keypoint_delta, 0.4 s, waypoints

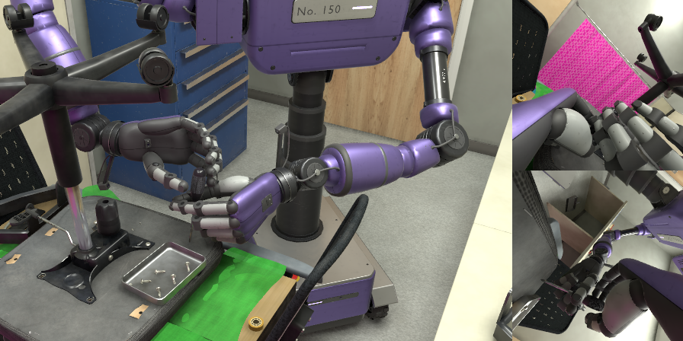R -125 704 1114, 51 0 -86, 86 0 51, 47, tips 26 46 218, 36 118 219, 7 119 220, -21 119 213, -49 123 191. L -161 767 1104, -99 14 9, 9 0 100, 0, tips 26 -68 216, 29 -91 219, 11 -77 119, -17 -73 105, -38 -70 96. Camera 1605, 1 52 86, 100 -2 0

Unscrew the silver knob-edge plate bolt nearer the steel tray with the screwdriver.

R500500500510500506490500494t500506500i500495500m500492500r500494500l501493500 Lt500498499i501502499m500500500r500500500l500500499
